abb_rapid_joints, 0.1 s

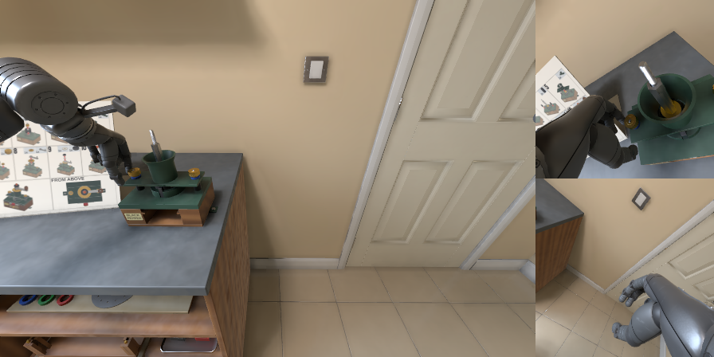R joints 160 62 -85 99 -77 109 -141, 404 -319 304, 0 0 -100, 100 1 0, 36, tips 15 21 124, 23 72 125, 6 72 126, -10 40 66, -21 39 60. L joints 133 53 -97 85 79 -81 46, 624 347 128, -1 0 -100, -97 -25 1, 24, tips 15 -20 125, 15 -75 126, 6 -44 74, -10 -40 66, -21 -39 60. Torso joints 132. Base. Head 0 17. Camera 217 2 365, 85 0 -52, 0 -100 0
T_ROB_R: MoveAbsJ [159.7,61.8,-85.0,99.1,-77.4,109.4,-140.5], vmax, fine, tool0;
T_ROB_R: g_MoveTo 35.6;
T_ROB_R: Set_thumb [14.9,21.5,124.2];
T_ROB_R: Set_index [23.4,72.0,125.0];
T_ROB_R: Set_middle [6.0,72.3,125.8];
T_ROB_R: Set_ring [-10.0,40.5,65.9];
T_ROB_R: Set_little [-21.4,39.0,59.8];
T_ROB_L: MoveAbsJ [132.7,53.5,-97.3,85.2,79.3,-81.1,45.6], vmax, fine, tool0;
T_ROB_L: g_MoveTo 23.8;
T_ROB_L: Set_thumb [15.0,-20.3,124.5];
T_ROB_L: Set_index [15.1,-74.5,125.5];
T_ROB_L: Set_middle [6.2,-43.6,73.7];
T_ROB_L: Set_ring [-9.8,-40.1,66.0];
T_ROB_L: Set_little [-21.1,-38.7,60.0];
Set_torso [131.8];
Set_base [0.0,0.0,0.0];
Set_head [-0.1,17.0];

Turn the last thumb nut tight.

T_ROB_R: MoveAbsJ [159.9,61.9,-84.9,99.2,-77.2,109.6,-140.4], vmax, fine, tool0;
T_ROB_R: g_MoveTo 35.4;
T_ROB_R: Set_thumb [14.7,21.8,124.4];
T_ROB_R: Set_ring [-10.1,40.5,65.2];
T_ROB_R: Set_little [-20.6,38.8,59.9];
T_ROB_L: MoveAbsJ [132.4,51.8,-97.1,85.0,78.9,-81.4,47.1], vmax, fine, tool0;
T_ROB_L: g_MoveTo 23.9;
T_ROB_L: Set_thumb [15.0,-20.2,124.5];
T_ROB_L: Set_index [14.6,-74.2,125.3];
T_ROB_L: Set_middle [6.3,-43.8,73.8];
T_ROB_L: Set_ring [-9.9,-40.1,65.8];
T_ROB_L: Set_little [-20.9,-38.6,60.0];
Set_base [0.2,0.2,0.0];
Set_head [0.0,17.2];
